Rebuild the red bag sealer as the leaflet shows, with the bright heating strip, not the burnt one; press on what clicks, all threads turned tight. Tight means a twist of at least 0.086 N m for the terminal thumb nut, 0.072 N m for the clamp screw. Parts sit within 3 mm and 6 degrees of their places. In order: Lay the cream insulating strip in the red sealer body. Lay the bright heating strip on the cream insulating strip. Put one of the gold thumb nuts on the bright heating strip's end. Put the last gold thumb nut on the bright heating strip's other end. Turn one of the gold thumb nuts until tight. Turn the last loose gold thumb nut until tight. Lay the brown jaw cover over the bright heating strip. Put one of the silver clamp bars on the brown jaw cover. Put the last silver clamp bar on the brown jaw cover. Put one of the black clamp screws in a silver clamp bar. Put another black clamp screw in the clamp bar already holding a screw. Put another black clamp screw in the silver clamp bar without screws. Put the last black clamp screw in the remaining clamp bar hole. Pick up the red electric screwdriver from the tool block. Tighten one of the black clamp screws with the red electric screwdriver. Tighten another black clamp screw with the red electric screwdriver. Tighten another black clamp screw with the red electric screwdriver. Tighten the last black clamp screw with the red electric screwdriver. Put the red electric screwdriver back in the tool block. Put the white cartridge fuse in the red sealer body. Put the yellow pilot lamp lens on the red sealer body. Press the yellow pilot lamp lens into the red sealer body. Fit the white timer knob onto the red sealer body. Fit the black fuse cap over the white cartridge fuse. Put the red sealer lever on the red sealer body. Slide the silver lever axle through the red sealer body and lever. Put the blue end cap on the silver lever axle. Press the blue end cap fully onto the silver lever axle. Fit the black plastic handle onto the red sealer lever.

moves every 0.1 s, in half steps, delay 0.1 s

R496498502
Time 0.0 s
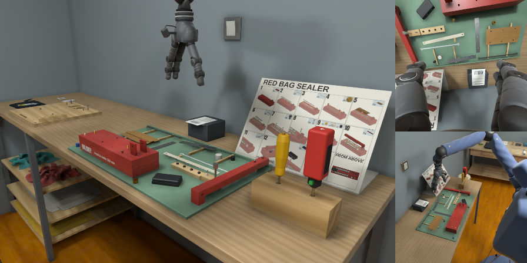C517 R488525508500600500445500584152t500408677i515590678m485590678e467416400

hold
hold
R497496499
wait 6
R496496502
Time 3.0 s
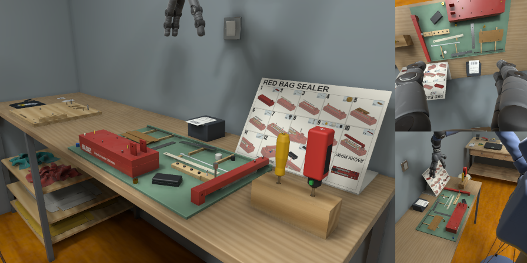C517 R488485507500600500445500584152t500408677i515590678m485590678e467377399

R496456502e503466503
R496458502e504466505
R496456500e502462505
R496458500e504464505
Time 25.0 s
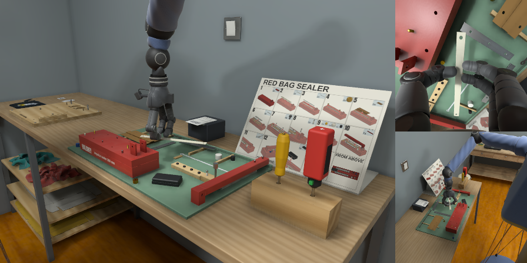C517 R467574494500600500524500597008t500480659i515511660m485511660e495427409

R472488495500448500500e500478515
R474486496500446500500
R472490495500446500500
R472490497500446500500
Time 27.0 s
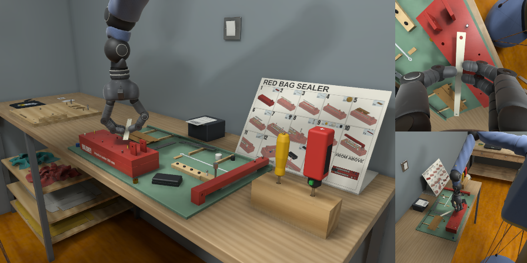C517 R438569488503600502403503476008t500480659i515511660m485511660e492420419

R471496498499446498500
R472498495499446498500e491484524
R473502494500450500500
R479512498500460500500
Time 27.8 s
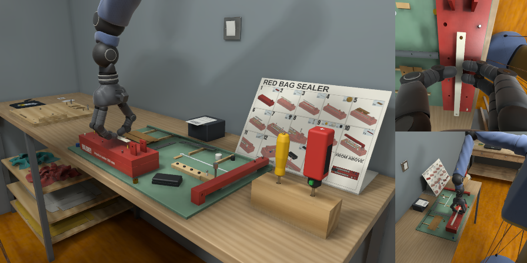C517 R431572487503600503429504430008t500480659i515511660m485511660e489419426

hold
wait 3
R497504499e511542471
R497510499e511548471
R499512498
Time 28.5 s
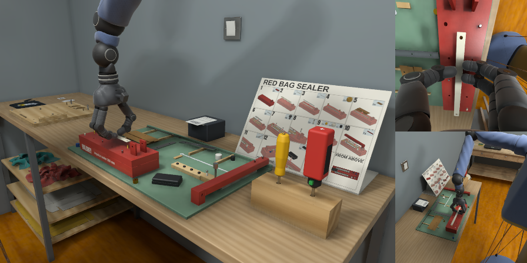C517 R431573487502600502429503430008t500480659i515511660m485511660e491424423

R496506502
hold
hold
hold
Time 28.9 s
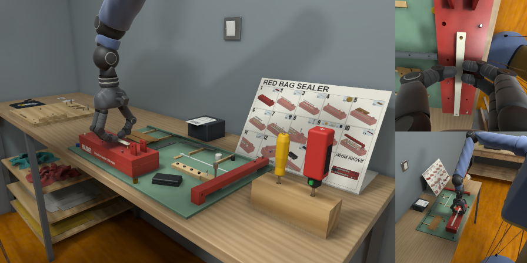C517 R431574487503600503429504430008t500480659i515511660m485511660e491425423

hold
hold
hold
hold
hold
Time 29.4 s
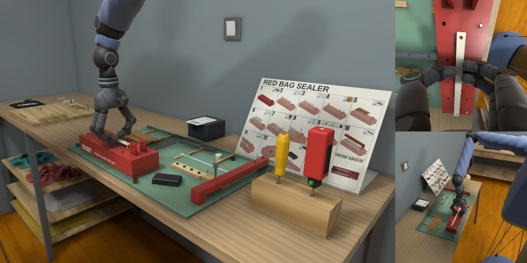C517 R431574487503600503429504430008t500480659i515511660m485511660e491425423

R498500501
R498504501
R498506501
R498506501
R498504501
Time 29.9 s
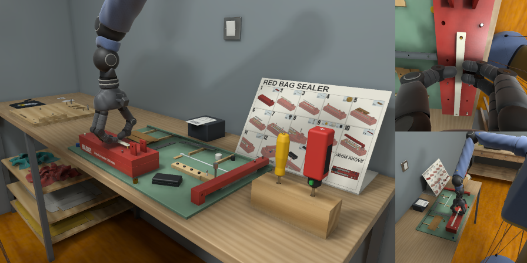C517 R431576487503600503429504430008t500480659i515511660m485511660e491427423

R498504501
R498504501
R497506499
R497504499
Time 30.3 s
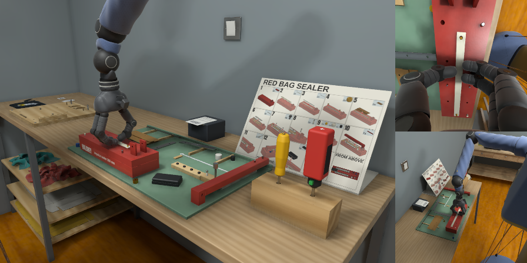C517 R431577487503600503429504430008t500480659i515511660m485511660e490428423

R498502501
hold
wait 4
Rt500503498i500498499m500498499
Rt500499500i500499500m500499500
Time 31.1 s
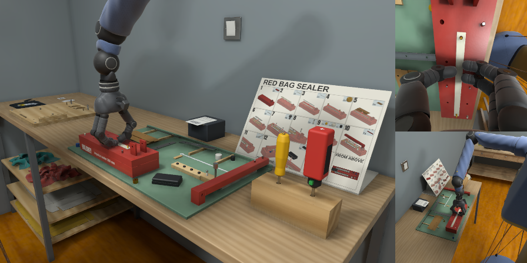C517 R431578487503600503429504430008t500480659i515511660m485511660e490428423

Rt500498500i500502500m500502500
Rt500497500i500503500m500503500
Rt500496500i500505500m500505500
Rt500494500i500510500m500510500
Rt500497499
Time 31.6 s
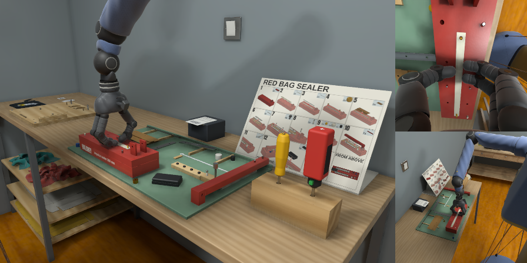C517 R431578487503600503429504430015t500477659i515514660m485514660e490428423

Ri500506500
Rt500502499
Rt500503500i500501500
R496494500
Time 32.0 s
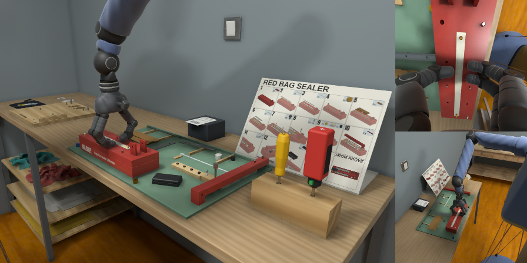C517 R431578487503600503429504430024t500475658i515521660m485521660e490428423

R496490500
R498478501
R498466501
R498466501
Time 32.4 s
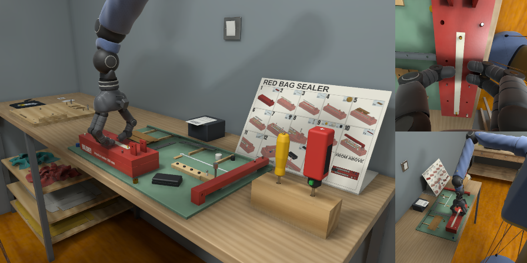C517 R431574487503600503429504430022t500477659i515522660m485522660e491425422

hold
R498494501
R498498501
hold
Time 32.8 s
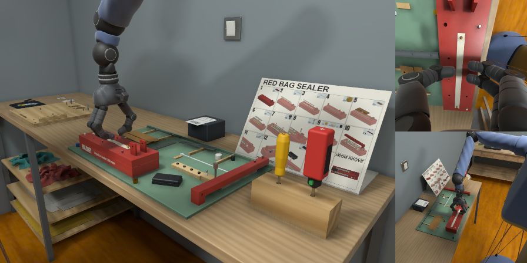C517 R431572487503600503429504430022t500477659i515522660m485522660e491424422

R498484501
R500460500t500505497i500496498m500496498e504468494
R522450495t500503500i500497500m500497500
R555460486t500504498i500496499m500496499
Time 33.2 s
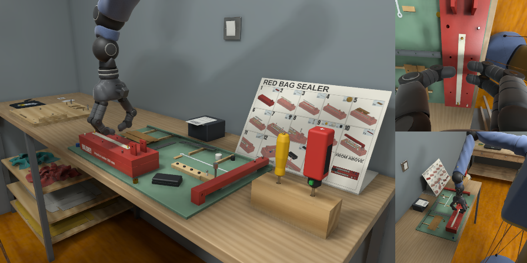C517 R433565487503600503429504430017t500480657i515519659m485519659e492418420

R584476482t500509496i500492497m500492497
R596490479t500499500i500499500m500499500
R601494481t500505498i500495498m500495498e524516412
R601496481498500501500t500496503i500503502m500502502e520522418
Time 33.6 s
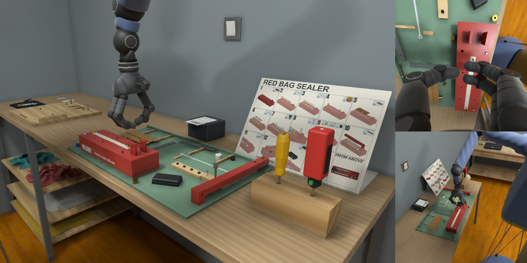C517 R454562483502600503429504430009t500483656i515515658m485515658e497416403

R599498477i500502502
R598498478
R598498480
R600496479t500500501
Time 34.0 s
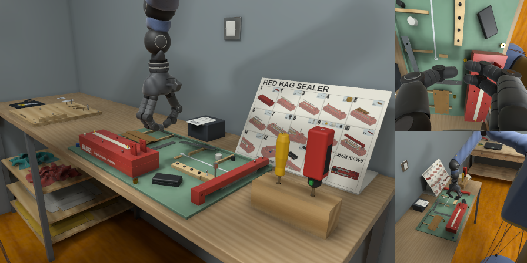C517 R476562478502600502429503430013t500481658i515517660m485516660e500416390

R602496478e505508454
R602498478e506524449
R599502477
R598510478497500499500
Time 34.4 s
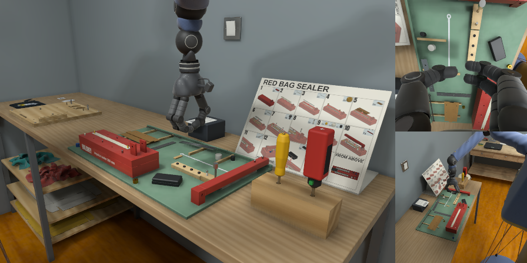C517 R499563473502600502429502430012t500482659i515517660m485516660e501418380

R587528483
R562558487
R538578492
R514580496
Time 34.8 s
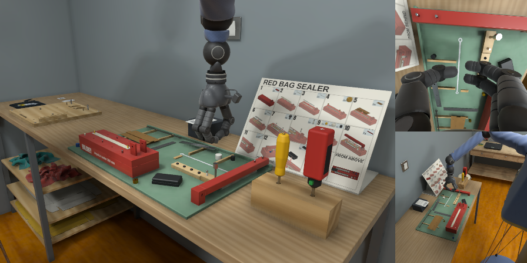C517 R514574470501600500429501430012t500482659i515517660m485516660e501425381

R500570500501502497500
R496554500
R494534501
R496512502e497524499
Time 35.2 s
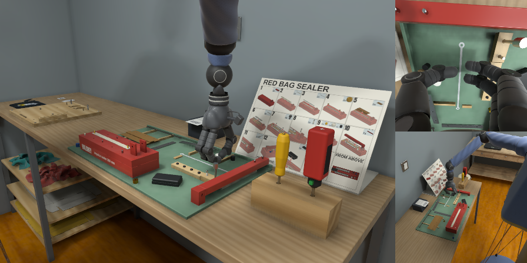C517 R515587470501600500428501430012t500482659i515517660m485516660e500434384

hold
R497498499500500500500
R496496502
hold
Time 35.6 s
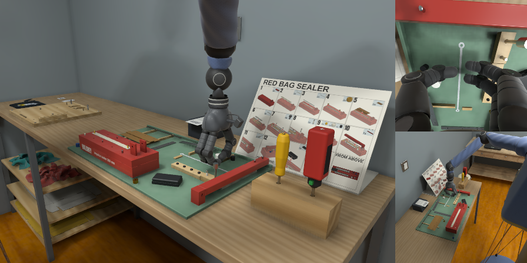C517 R515587470501600500428501430012t500482659i515517660m485516660e500435383

hold
hold
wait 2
R498514501
R501528502
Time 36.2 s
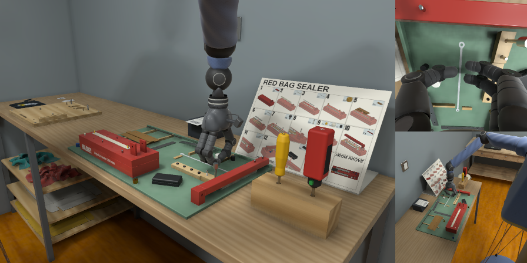C517 R515588470501600501428501430012t500482659i515517660m485516660e500436383

R499526503501500502500
R496514502
R497506499
hold
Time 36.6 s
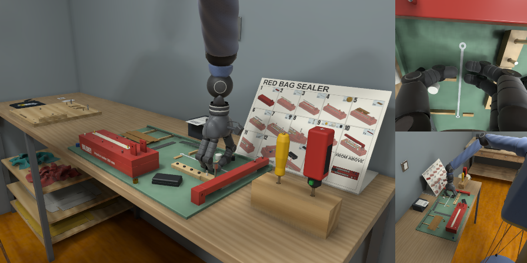C517 R515593470500600501428501430012t500482659i515517660m485516660e499439384

R497498499
hold
Rt500504500i500496500m500496500
Rt500505500i500495500
Rm500495500
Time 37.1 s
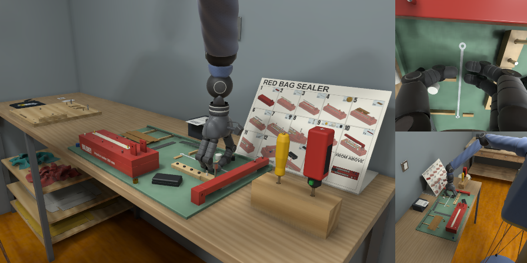C517 R515593470500600501428501430010t500483659i515516660m485515660e499439384

Rt500504500i500495500m500495500
Rt500504500i500495500m500496500
Ri500495500m500495500
Rt500504500i500496500
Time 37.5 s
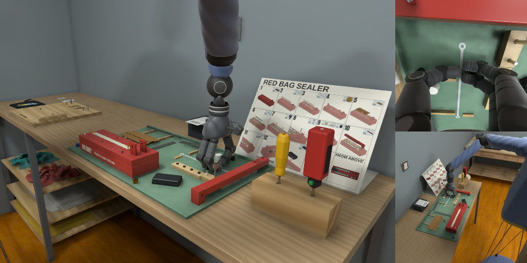C517 R515593470500600501428501430000t500488659i515510660m485510660e499439384

Rt500500499i500500499m500499500
Rt500502498i500499499m500499499
Ri500498498m500498498
Rt500503498
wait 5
R498490501
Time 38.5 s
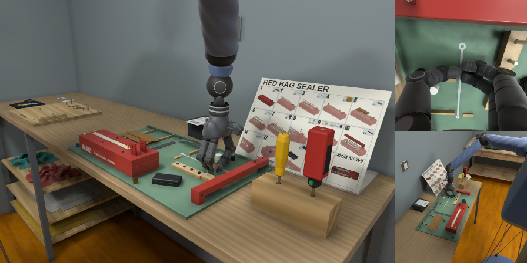C517 R515593470500600501428501430000t500488658i515509660m485509660e499439384

R498482501
R498478501
R496474500
R496460500
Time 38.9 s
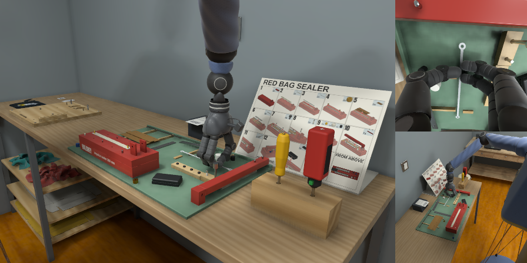C517 R515589470501600501428501430000t500488658i515509660m485509660e500437383

R498440501
R498418501e505450487
R492406501
R475402507
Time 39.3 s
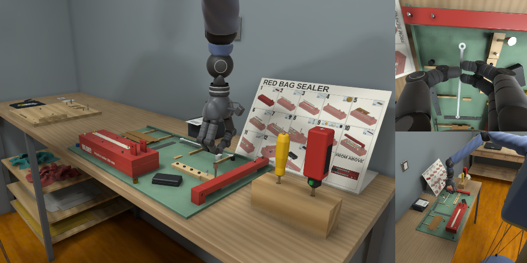C517 R515573470501600501428502430000t500488658i515509660m485509660e501426379

R452408511
R426436516
R403466519
R392486523
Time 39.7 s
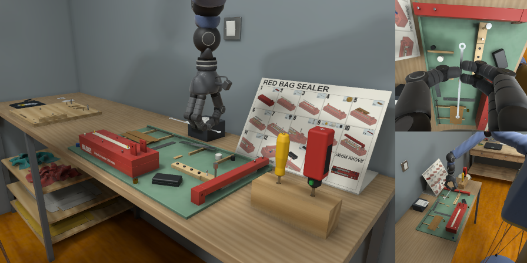C517 R500559473501600501428502430000t500488658i515509660m485509660e501419377

R390494523498498501500e499500536
R389498522e498504540
R389498522e497510541
R388500520e496512544
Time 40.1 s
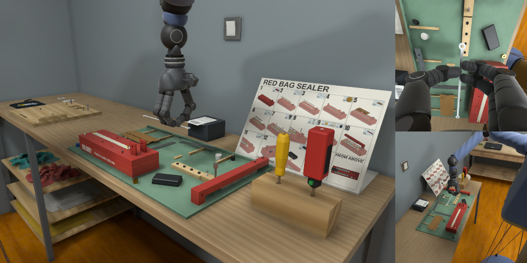C517 R477559477501600501429502430000t500488658i515509660m485509660e500420386

R389498522
R391496521
R390498523
R390502523
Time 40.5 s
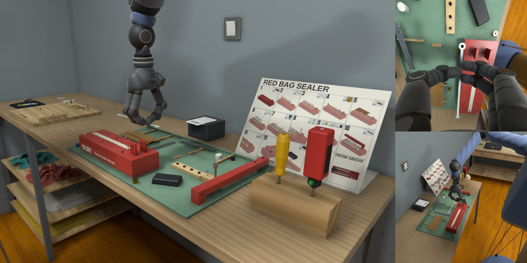C517 R453559482501600501429501430000t500488658i515509660m485509660e498423398

R395508521
R414526514e486530552
R443544510
R469548505
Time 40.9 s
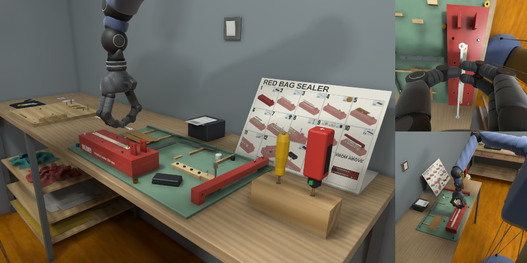C517 R435565485501600500429501430000t500488658i515509660m485509660e495429411

R487544501
R498524501
R497506499
hold
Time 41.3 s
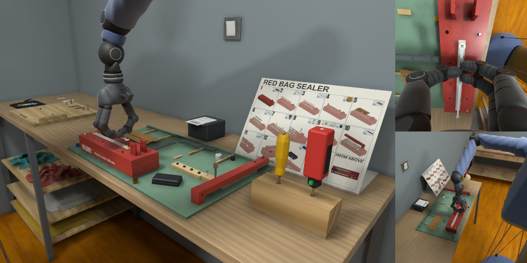C517 R434571485501600500429501430000t500488658i515509660m485509660e494435412

hold
hold
hold
hold
R498508501
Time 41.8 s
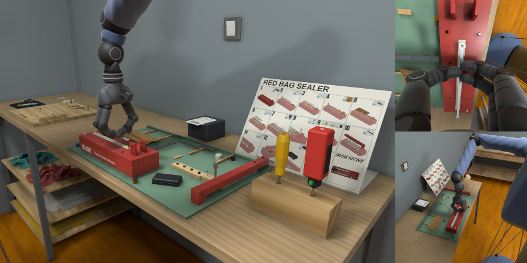C517 R434571485501600501429501430000t500488658i515509660m485509660e494435412

R498516501
R497514499t500503499i500498500m500497498
R497508499
hold
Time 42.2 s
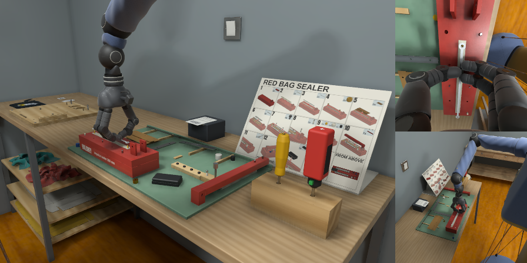C517 R434574485501600501429501430000t500488659i515509660m485509660e494437412

hold
hold
hold
hold
